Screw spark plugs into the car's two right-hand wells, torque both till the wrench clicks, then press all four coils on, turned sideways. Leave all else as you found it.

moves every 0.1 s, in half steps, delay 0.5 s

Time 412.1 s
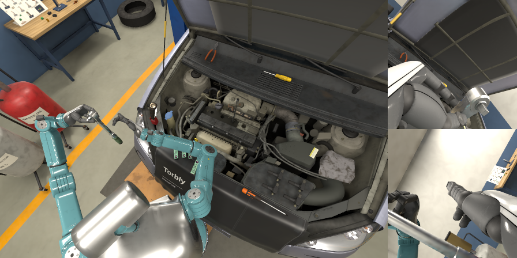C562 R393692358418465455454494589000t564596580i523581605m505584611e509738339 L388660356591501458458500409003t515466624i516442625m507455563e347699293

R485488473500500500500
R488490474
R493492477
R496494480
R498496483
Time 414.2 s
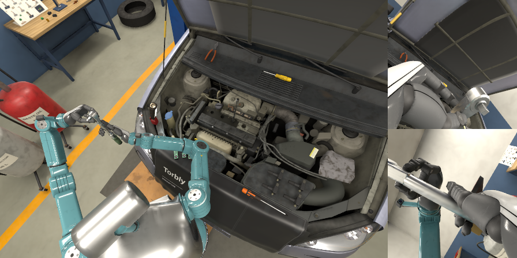C562 R382686344424465445444494582000t564596580i523561591m504562596e498732343 L388660356591501458458500409003t515466624i516442625m507455563e347699293

Rm500500499
Rt498501500i500498497m500500498
Rt497502499i500498496m500500497
Ri500498495m500500496
Ri500498494m500500495
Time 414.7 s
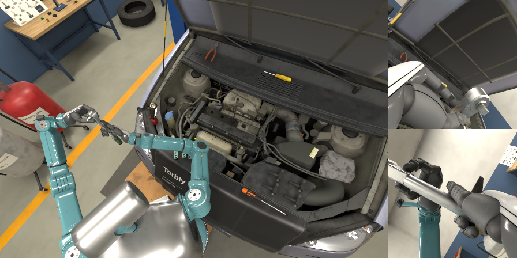C562 R382686344424465445444494582000t564596580i522555584m505551577e498732343 L388660356591501458458500409003t515466624i516442625m507455563e347699293

Ri500498494m500500496
Rt500499501i500498495m500500495
Rt502498501i500499495m500501495
Ri500499495m500501495
Ri500499495m500501495
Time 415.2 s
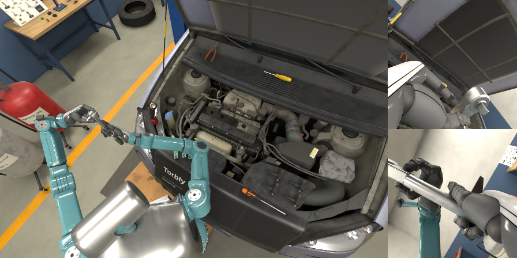C562 R382686344424465445444494582000t562597579i522553580m505550571e498732343 L388660356591501458458500409003t515466624i516442625m507455563e347699293

Ri500499495m500501495
Ri500499495m500501495
R497500500i500500495m500501495
R494498500i501500495m500501495 Lt509462480
R494498500i501500495
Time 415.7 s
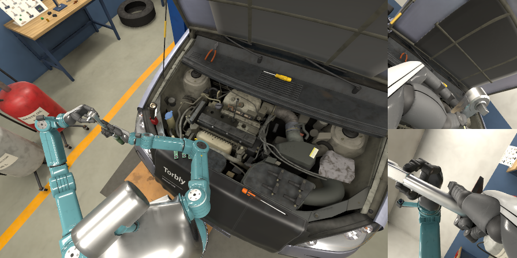C562 R382686344424465445444494582000t563597579i522550573m505549565e498732343 L388660356591501459459500409003t515466624i516442625m507455563e347699293

R494498500i500500495m500502495
R494498500i500500495m500502495
R493498498t500500501i500500495
R494498500500498500500m500502495
R496498498i500501495 Li508536478
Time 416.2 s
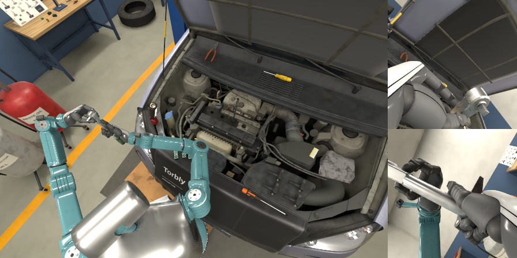C562 R382686345424465445444494582000t564596579i522548569m505547561e498732344 L388660356591500459459500409003t515467624i516442625m507455563e346699293

R499498498500500500500i500501495m500502495
hold
R500500497i501501495
L502498499
Ri500501495m500503497
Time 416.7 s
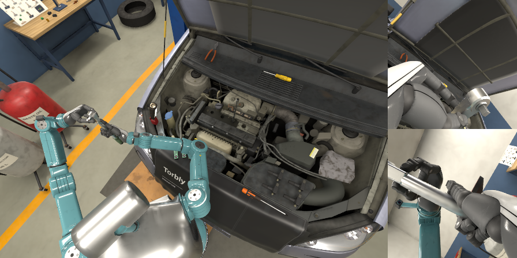C562 R380685345424465446444494582000t566595579i522545565m505545557e496732344 L388660356591501459459500409003t515468624i516443625m507455563e346699293

Ri500501495
hold
Ri500501495
hold
hold
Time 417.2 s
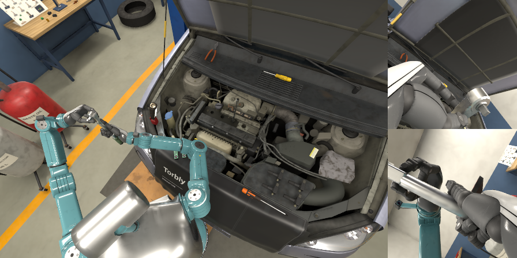C562 R380685345424464446444495583000t566596579i523544563m505544555e496732343 L388660356591501459459500409004t516468624i516443625m507455563e346699293

Ri500501495 L500500500500500500500
hold
hold
hold
Lt507463482i507533481
Lt503482494i503516494
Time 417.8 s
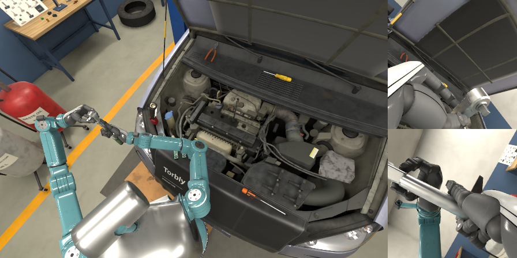C562 R380685345424464446444495582000t566596579i522543561m505543553e496732344 L388660355591501459459500409004t516468624i516443625m507455563e346699293

Lt500501500i500499500
hold
Lt501500500i500498500
Lt501500500i500498500
L502502499t501502499i500496500
Lt500507499i499490500m500499503
Lt500512499i499487500m500501504
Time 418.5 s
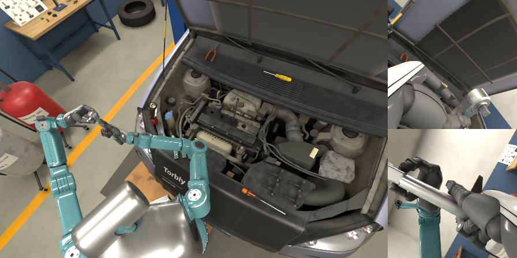C562 R380685345424464446444495582000t566596579i522542560m505543553e496732344 L388661356591501459459500409006t515470625i516443625m507455563e346700293

Lt499508500i499489500m500501508
Lt500503500m499501508
hold
Lt500499500m500500503
hold
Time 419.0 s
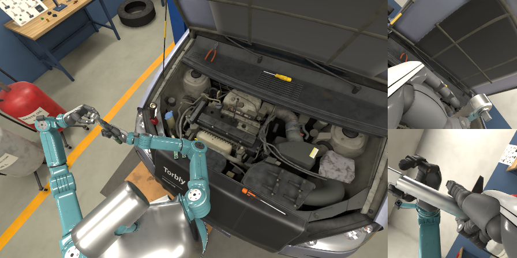C562 R380685345424463446444495582000t566596579i522541559m505543552e496733343 L388660355591501459459500409013t516474624i516437625m507455563e346699293

Lm500500501
hold
hold
R500494497 L500496500
R500484497e501482502 L500482497e514486504
R502468496e500466494 L503466495e524470506
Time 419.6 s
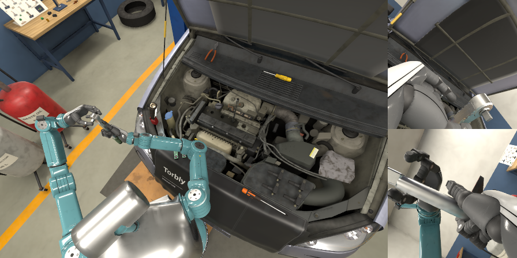C562 R380685345424463446444494582000t566596579i522541559m505543552e495733343 L388660355591501459459500409025t515481624i515426625m506457574e346699293

R502450496503500497500e499450493 L503454495e530450503
R500440494e498442494 L502446496e530434501
R500442497505500496500e499440496 L502446499e526428499
R500446500e502442496 L500448500e523428496
R500452500e502444496 L500454500e520432496
R499456498e502446496 L502458499e519432494
R500458500e503446495 L500460500e517430493
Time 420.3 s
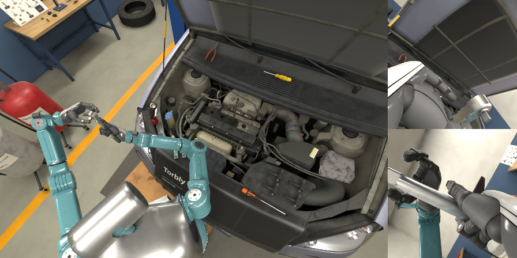C562 R380679345424464446444494582000t566596579i522541559m505543552e495727342 L388654355591501459459500409025t515481624i515426625m506457574e350693294

R498464501e506446495 L501468502500500500500e516434494
R498478501e505460496 L501482502e512454495
R498494501500500497500e504484499 Le507480499
Re501498502
Re501498504 L498498501500500500500
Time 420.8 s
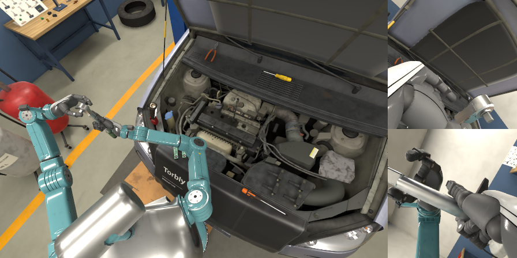C562 R380666344424465445443494582000t566596579i522541559m505543552e495714340 L388641355591500459459500409025t515481624i515426625m506457574e356675293

hold
hold
R519496497
R538496501
R567498510502506496500e564508494
